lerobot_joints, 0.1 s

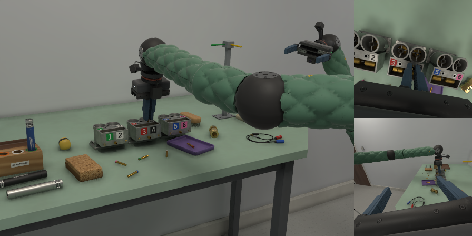R joints 7 30 43 134 -69 85 -33, 496 -426 262, 50 86 -7, 86 -49 15, 110. L joints 87 7 -84 61 -96 84 6, 971 -131 88, 11 -12 -99, -74 -67 0, 7. Torso joints 546. Camera 629 1152 497, 18 -94 -30, -98 -20 2
{"right_j1.pos": 6.8, "right_j2.pos": 29.5, "right_j3.pos": 43.0, "right_j4.pos": 134.1, "right_j5.pos": -68.9, "right_j6.pos": 85.5, "right_j7.pos": -33.0, "right_grip.pos": 100, "left_j1.pos": 87.4, "left_j2.pos": 7.5, "left_j3.pos": -84.1, "left_j4.pos": 61.1, "left_j5.pos": -96.2, "left_j6.pos": 83.7, "left_j7.pos": 5.7, "left_grip.pos": 6, "t1.pos": 545.5}

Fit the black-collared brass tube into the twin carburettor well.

{"right_j1.pos": 6.8, "right_j2.pos": 29.6, "right_j3.pos": 43.0, "right_j4.pos": 134.2, "right_j5.pos": -68.9, "right_j6.pos": 85.4, "right_j7.pos": -32.9, "right_grip.pos": 100, "left_j1.pos": 87.7, "left_j2.pos": 5.8, "left_j3.pos": -84.8, "left_j4.pos": 58.2, "left_j5.pos": -95.1, "left_j6.pos": 86.6, "left_j7.pos": 4.5, "left_grip.pos": 6, "t1.pos": 545.5}
